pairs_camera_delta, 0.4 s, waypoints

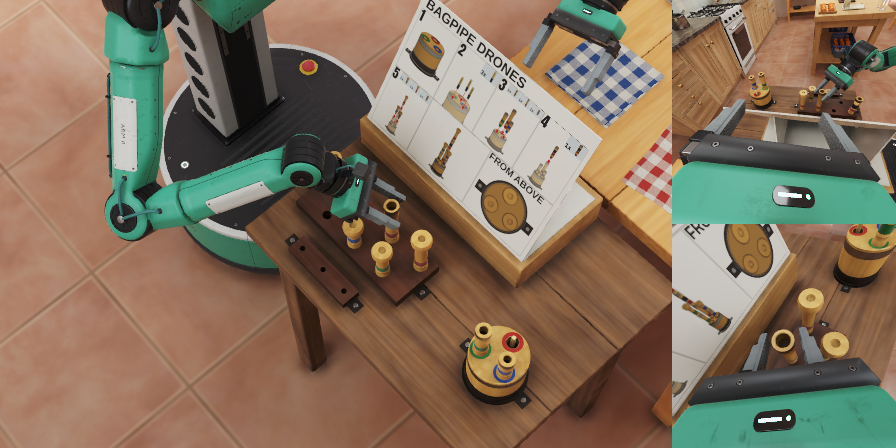R 107 -24 2038, 78 41 47, -21 88 -42, 44. L 370 -250 1861, -51 86 7, -70 -46 55, 110. Camera 1952, -5 -44 -89

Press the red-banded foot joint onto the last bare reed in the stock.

R: position x=+0 y=+0 z=+0 grip=-39 | L: position x=+0 y=+0 z=+0
